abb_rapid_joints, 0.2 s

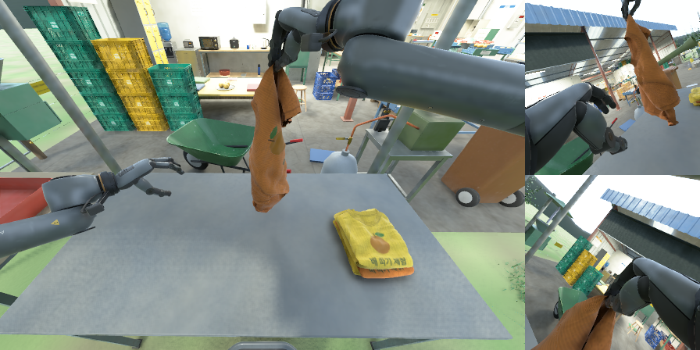R joints 94 78 -65 122 54 -41 63, 597 -29 596, 55 34 -76, 64 41 65, 0, tips 15 38 124, 24 48 124, 6 50 126, -13 48 121. L joints -3 104 -27 115 31 31 64, 529 282 288, 31 -58 -76, -67 43 -60, 60, tips 17 -8 124, 27 -85 124, 6 -85 124, -16 -85 121. Torso joints 709. Base. Head 0 42. Camera 134 0 671, 74 0 -67, 0 -100 0
T_ROB_R: MoveAbsJ [94.4,77.5,-64.8,122.1,54.1,-40.8,62.7], vmax, fine, tool0;
T_ROB_R: g_MoveTo 0.0;
T_ROB_R: Set_thumb [15.1,37.6,123.5];
T_ROB_R: Set_index [23.6,48.0,124.1];
T_ROB_R: Set_middle [5.6,49.8,125.8];
T_ROB_R: Set_ring [-12.6,47.8,121.1];
T_ROB_L: MoveAbsJ [-2.8,103.6,-27.0,115.1,31.2,30.8,63.6], vmax, fine, tool0;
T_ROB_L: g_MoveTo 60.0;
T_ROB_L: Set_thumb [16.6,-8.3,123.6];
T_ROB_L: Set_index [27.0,-84.7,124.5];
T_ROB_L: Set_middle [5.6,-84.9,124.3];
T_ROB_L: Set_ring [-16.0,-85.3,121.4];
Set_torso [709.4];
Set_base [0.0,0.0,0.0];
Set_head [-0.1,42.0];

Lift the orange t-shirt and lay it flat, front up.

T_ROB_R: MoveAbsJ [94.2,78.6,-64.7,121.1,60.0,-35.6,56.3], vmax, fine, tool0;
T_ROB_R: Set_thumb [23.2,77.6,101.3];
T_ROB_R: Set_index [21.8,26.2,112.0];
T_ROB_R: Set_middle [5.6,35.1,117.3];
T_ROB_R: Set_ring [-13.1,47.7,121.1];
T_ROB_L: MoveAbsJ [6.5,102.0,-34.6,112.3,22.0,31.0,77.7], vmax, fine, tool0;
T_ROB_L: g_MoveTo 60.4;
T_ROB_L: Set_thumb [16.6,-8.1,123.6];
T_ROB_L: Set_index [27.2,-84.9,124.5];
T_ROB_L: Set_middle [5.6,-85.6,124.3];
T_ROB_L: Set_ring [-16.2,-85.5,121.4];
